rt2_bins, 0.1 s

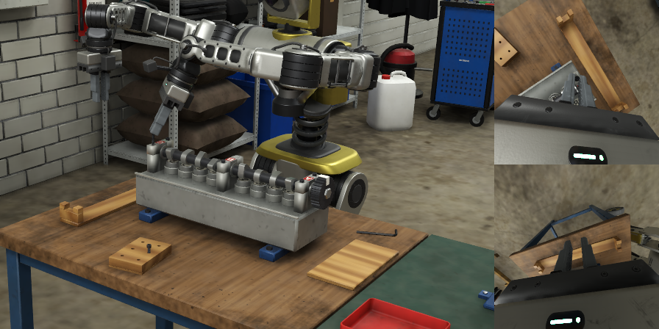R 390 -349 227, 0 0 -100, -100 -1 0, 18. L 441 -79 208, 35 -27 -90, -61 -79 0, 9. Base. Camera 1694 1295 738, -72 -62 -31, -66 75 4

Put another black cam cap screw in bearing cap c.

0 128 128 128 128 128 128 213 128 128 127 128 128 128 255 128 128 128
